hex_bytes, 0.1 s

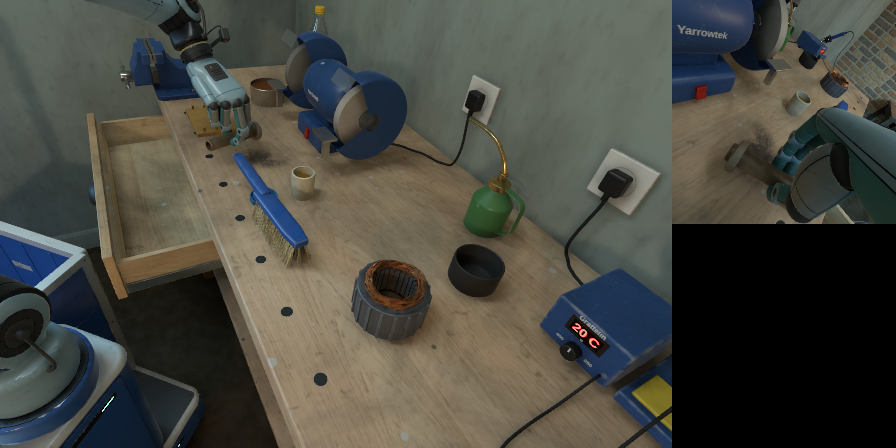R -191 442 810, 2 100 1, 77 0 -64, 16, tips 18 35 148, 27 69 149, 7 69 149, -12 51 67, -26 50 61. Camera 1378, 6 64 76, 100 -9 0

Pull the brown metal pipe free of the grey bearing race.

7E97ED7F18017FD677FCD800800800800800800800800800800800800800800800
